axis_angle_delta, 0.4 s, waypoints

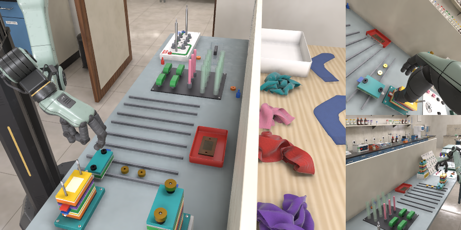R 182 -460 192, 0 -2 -100, 86 -51 1, 66, tips 19 13 149, 31 98 150, 8 98 150, -13 48 80. Base. Camera 263 -1124 731, 21 78 -59, 96 -27 -1

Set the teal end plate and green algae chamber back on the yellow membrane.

position: 2.4 6.0 -6.9; rotation: -0.08 -0.36 0.93 0.3; thumb: 0.0 0.0 0.0; index: 0.0 0.0 0.0; middle: 0.0 0.0 0.0; ring: 0.0 0.0 0.0
base: 0.0 0.0 0.0
